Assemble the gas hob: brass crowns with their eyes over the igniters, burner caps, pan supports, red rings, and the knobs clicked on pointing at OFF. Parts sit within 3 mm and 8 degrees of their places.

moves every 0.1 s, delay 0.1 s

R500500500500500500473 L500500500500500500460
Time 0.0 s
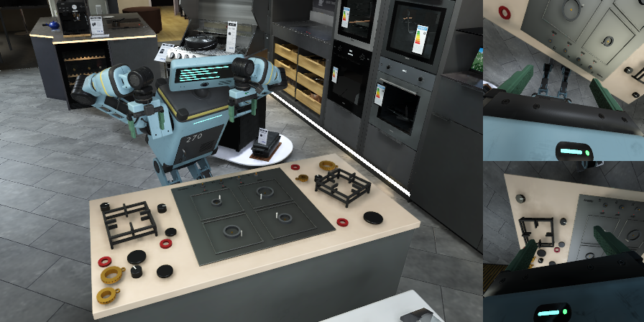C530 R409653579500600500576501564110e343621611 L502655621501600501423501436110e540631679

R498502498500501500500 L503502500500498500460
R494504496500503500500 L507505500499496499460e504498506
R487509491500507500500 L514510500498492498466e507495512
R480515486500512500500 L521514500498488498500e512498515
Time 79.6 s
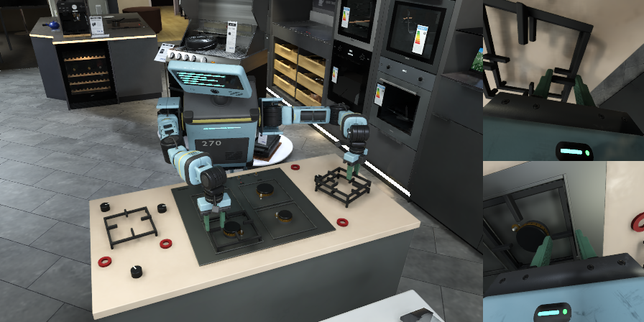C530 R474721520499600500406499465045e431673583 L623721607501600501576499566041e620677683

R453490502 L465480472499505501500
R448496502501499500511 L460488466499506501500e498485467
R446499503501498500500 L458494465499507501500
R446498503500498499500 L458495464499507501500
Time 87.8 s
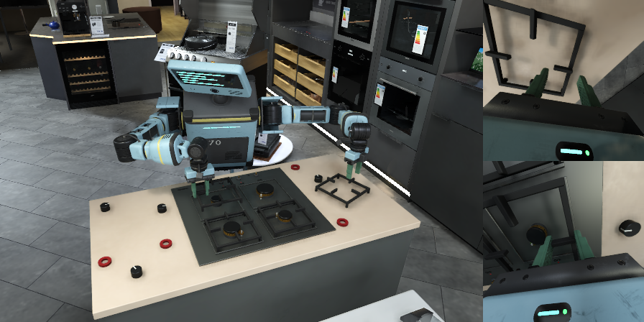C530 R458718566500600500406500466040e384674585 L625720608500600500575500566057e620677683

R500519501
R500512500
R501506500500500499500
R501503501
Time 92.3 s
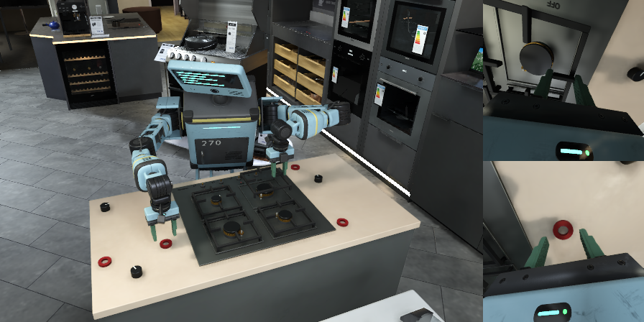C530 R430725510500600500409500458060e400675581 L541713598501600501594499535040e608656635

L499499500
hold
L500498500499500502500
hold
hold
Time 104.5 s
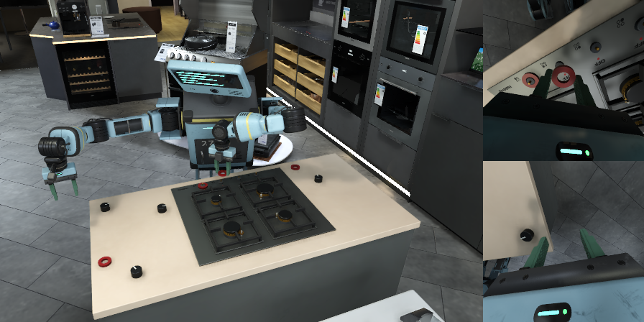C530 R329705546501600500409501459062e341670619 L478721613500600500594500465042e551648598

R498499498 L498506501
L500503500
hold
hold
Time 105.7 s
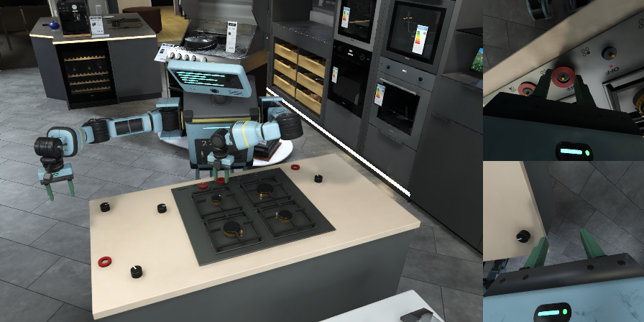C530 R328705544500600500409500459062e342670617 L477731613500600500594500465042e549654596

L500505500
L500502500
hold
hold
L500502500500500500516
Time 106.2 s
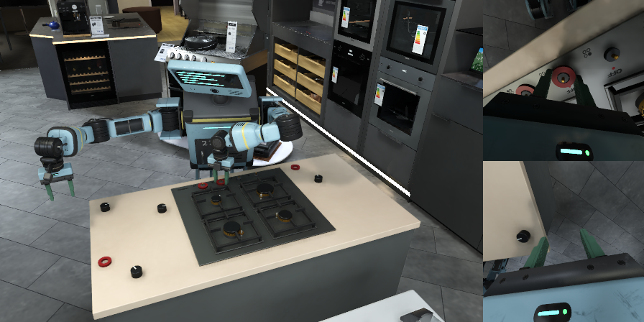C530 R328705544500600500409500459062e342670617 L477733613500600500594500465042e548655595

hold
hold
hold
R500503500 L500497500
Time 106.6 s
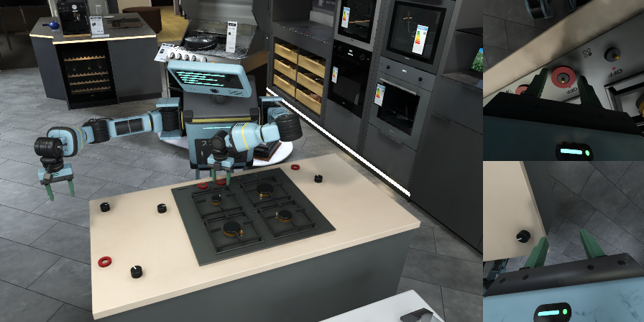C530 R328705544500600500409500459062e342670617 L477733613500600500594499465058e548656595

R500509500 L501491500
R500520500 L508483498
R500532500 L519476495e525484509
R500537500 L532476492500500500503e539486513
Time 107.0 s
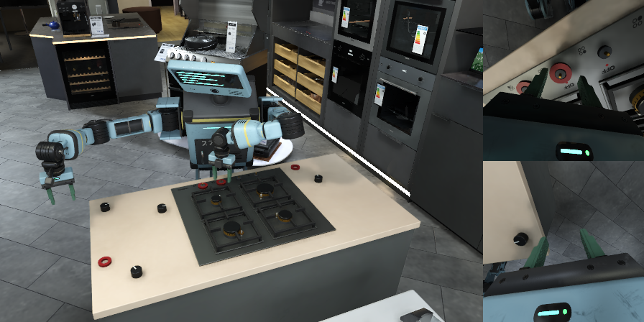C530 R328711544500600500409500459062e342671618 L480728612500600500594500465058e550654596

R501534500500499500500 L544481489e550490518
R501524500 L550485488
R500514500 L552487488
R500506500 L551488488
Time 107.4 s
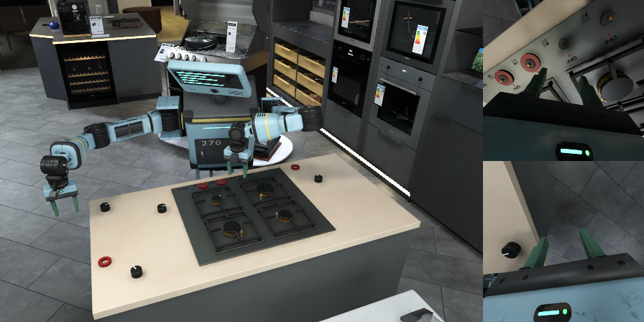C530 R328724544500600500409500459062e341676619 L499720608500600500594500465061e571649604

L551488487
L552488487e546505537
L552489488e541505539
L552489488e537509539
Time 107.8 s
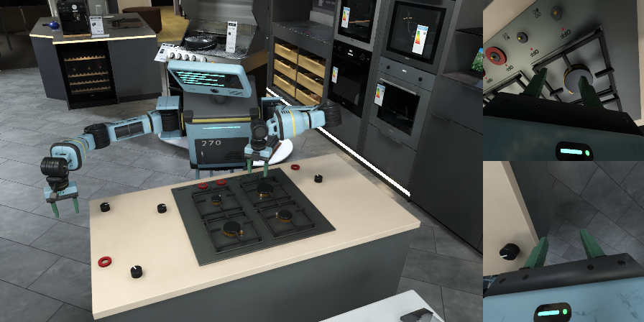C530 R328725544500600500409500459062e341677620 L518715603500600500594500465061e593651619

L551490488e532510538
L553490487e528509539
L553491487
L552491487
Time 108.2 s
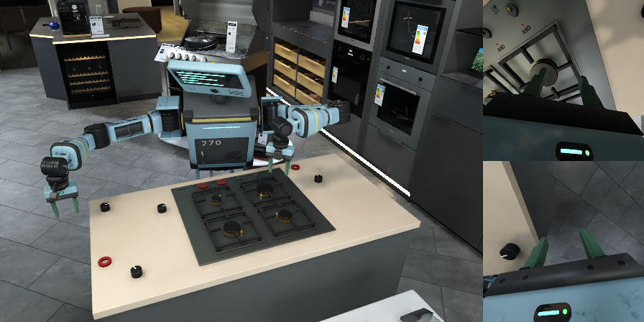C530 R328725544500600500409500459062e341677620 L541711598499600500594501465061e608655636

L551492488
L547493489
L537494491500500499500
L526496493
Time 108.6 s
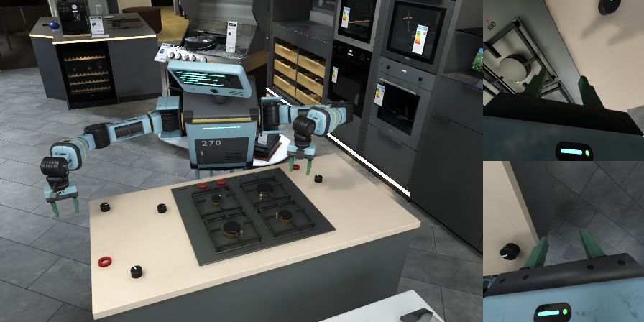C530 R328725544500600500409500459062e341677620 L564707593499600500594501465061e615661649

L514498496
L506499498
hold
hold
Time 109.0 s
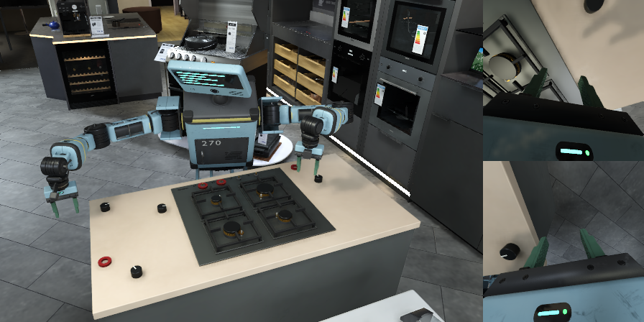C530 R328725544500600500409500459062e341677620 L570706592500600501594500465061e616662652

hold
B500498503
B498494512
B497487525
B495480538
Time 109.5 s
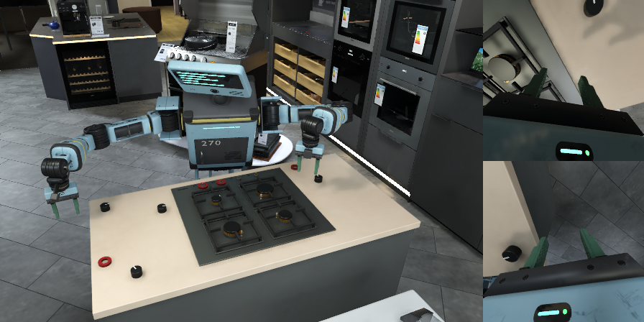C530 R330725541500600500410500456062e341677618 L571706594500600501594500467061e615662654

B494475549
B494471558
B493467564
B493466567
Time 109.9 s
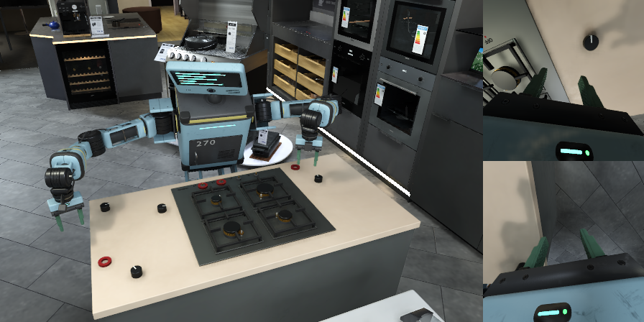C530 R343725522500600500418500443062e341677601 L572706612500600500598500482061e608662675

B493466567
B493466566
B494469561
B494473553
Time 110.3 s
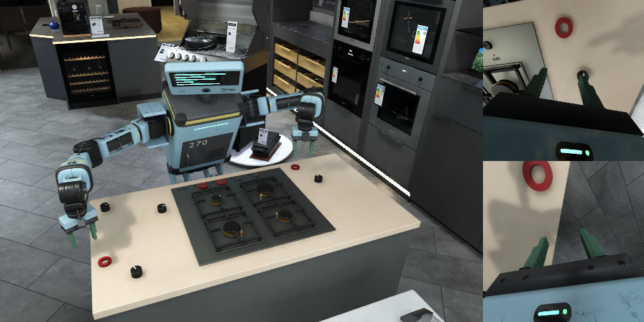C530 R363725500500600500431500428062e346677577 L570706634500600500600500502061e592662704

B495478544
B496484532
B498491519
hold
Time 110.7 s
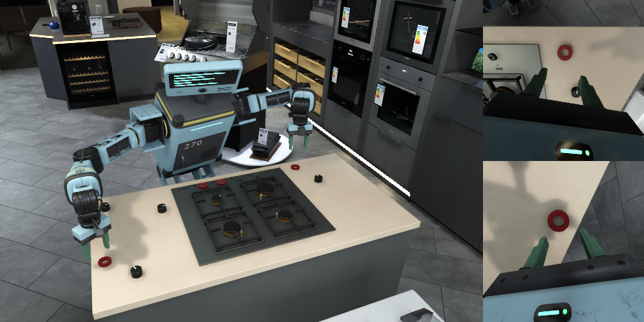C530 R377725489500600500440500420062e352677562 L566706647500600500599500514061e579662721

hold
hold
hold
hold
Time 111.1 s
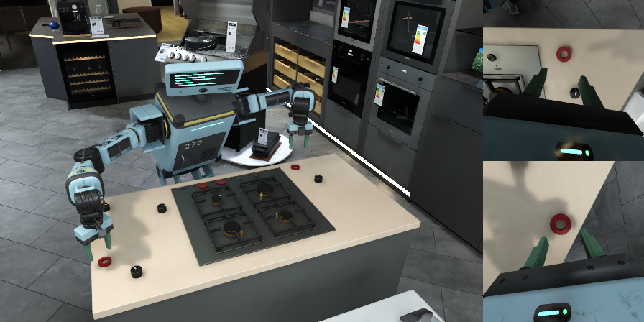C530 R378725489500600500441500420062e353677561 L567706648500600500599500515061e578662723

R502504499
R506508498500499500500
R509513497500498500500
R509517497500498500500
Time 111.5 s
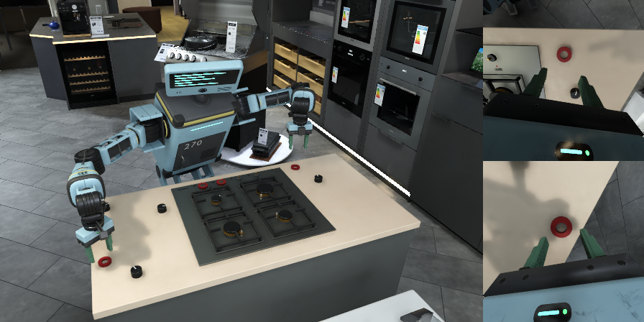C530 R380727488500600500441500419062e354677561 L567706648500600500599500515061e578662723

R505515498
R502510499
R500505500
R500503500
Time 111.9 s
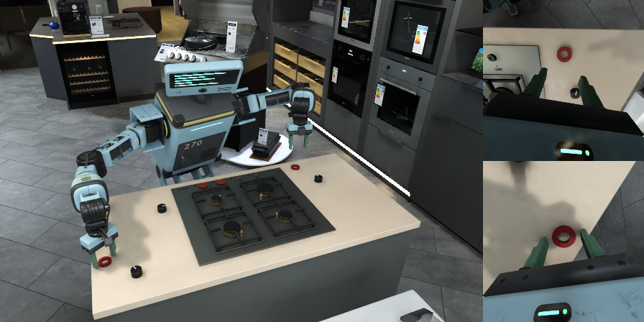C530 R382733487500600500442500418062e355679560 L567706648500600500599500515061e578662723

R500501500
hold
R500500500500500500469
hold
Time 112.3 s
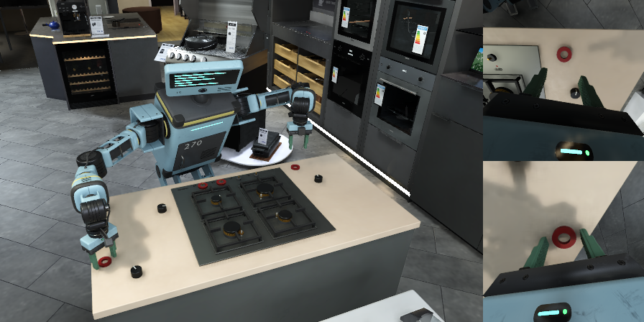C530 R382733487500600500442500418062e355680560 L567706648500600500599500515061e578662723

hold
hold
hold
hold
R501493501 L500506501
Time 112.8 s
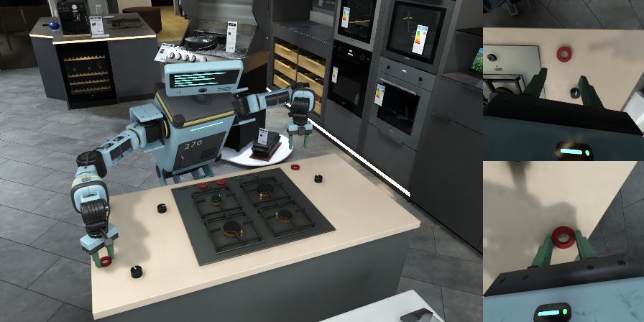C530 R382733487500600500442500418042e356680560 L567706648500600500599500515061e578662723

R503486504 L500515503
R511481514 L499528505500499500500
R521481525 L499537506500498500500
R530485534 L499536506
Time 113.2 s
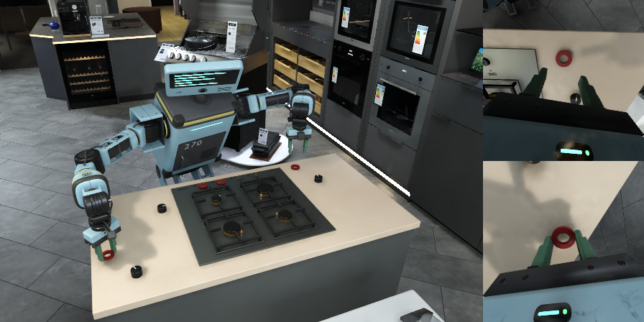C530 R385727492499600500442499418042e353678561 L566715649500600501599500515061e578665724

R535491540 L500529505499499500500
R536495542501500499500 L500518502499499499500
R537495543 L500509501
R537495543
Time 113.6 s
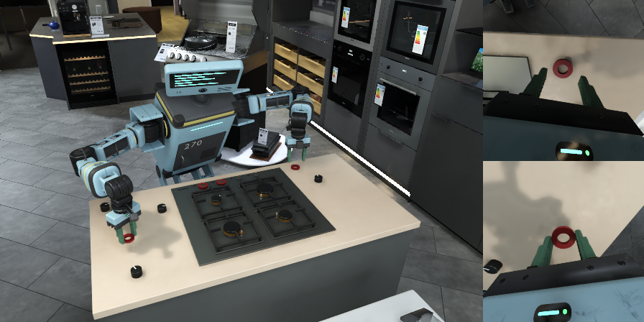C530 R400723509500600499442499418044e348677564 L566725651500600500599500517061e578669727

R537496543e503497498
R537496542e506497496
R537496542e509499494
R537496543e513500492
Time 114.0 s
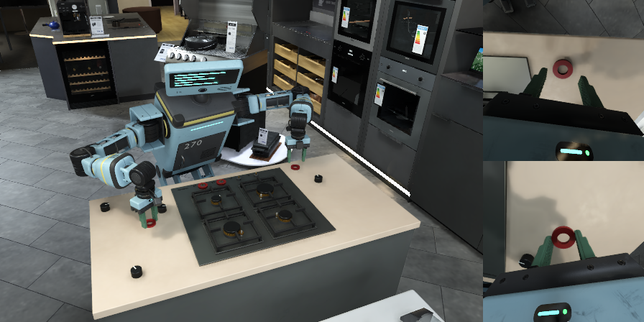C530 R416721527500600499442499418042e348677564 L566726651500600500599500517061e578669727

R537496543e517500490
R537497543e522500488
R536498542e525501487 Le501497500
R536496542e529500487
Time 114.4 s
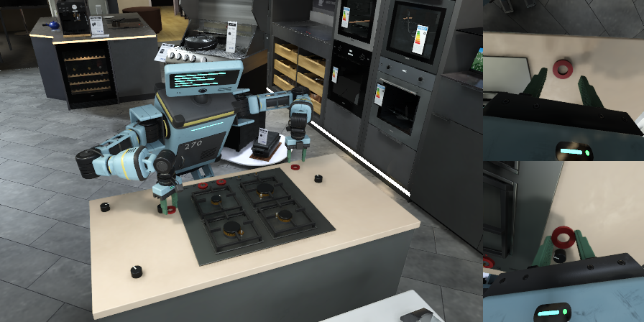C530 R431720546500600500442499418042e356677559 L566726651500600500599500517061e578669727

R536497542e533499487
R537499543
R537499543
R537498543
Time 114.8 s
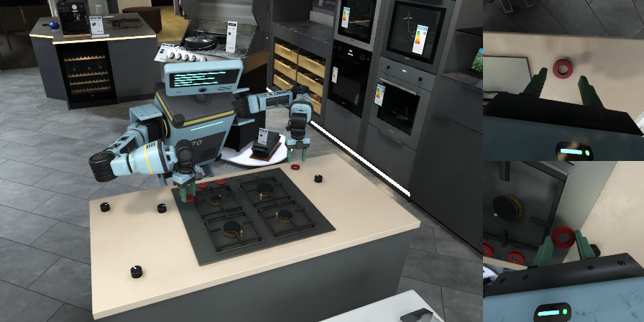C530 R447719564500600500442499418042e370677554 L566726651500600500599500517061e578668727

R536498542
R536499542e552497496
R536500542e552496499
R537499543e555497503
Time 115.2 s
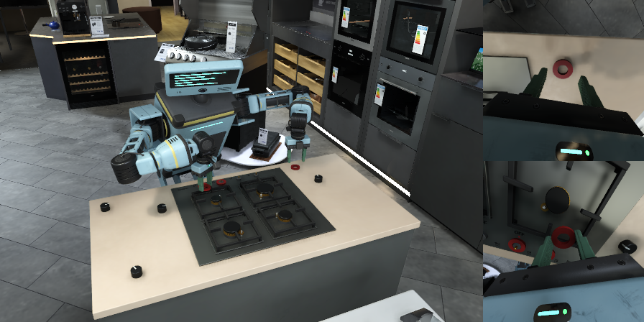C530 R461718581499600500442500418042e392677551 L566726651500600500599500517061e578668727

R537500542e554496507
R537500542
R537500543
R536501542
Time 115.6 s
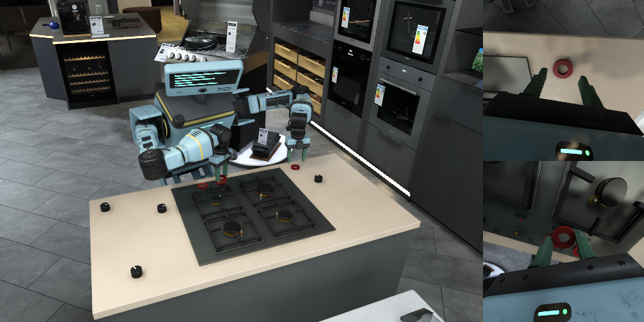C530 R479718601499600500442500418042e417675554 L566726651500600500599500517061e578668727

R535502541
R529503535
R523505527
R514508515
